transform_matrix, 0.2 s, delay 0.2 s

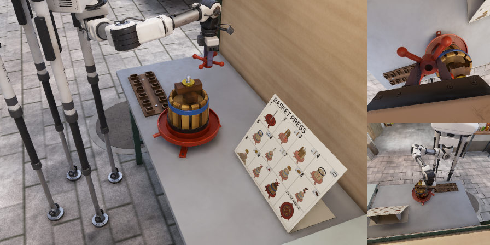R 722 -32 1048, 0 0 -100, 35 -94 0, 38. Base. Camera 782 -1337 1798, -10 76 -64, 99 12 -1
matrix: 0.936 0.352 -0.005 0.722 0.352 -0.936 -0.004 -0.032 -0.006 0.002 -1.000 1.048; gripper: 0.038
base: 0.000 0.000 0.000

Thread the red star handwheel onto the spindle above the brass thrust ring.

matrix: 0.861 0.509 0.000 0.686 0.509 -0.861 -0.001 -0.108 -0.001 0.001 -1.000 1.101; gripper: 0.001
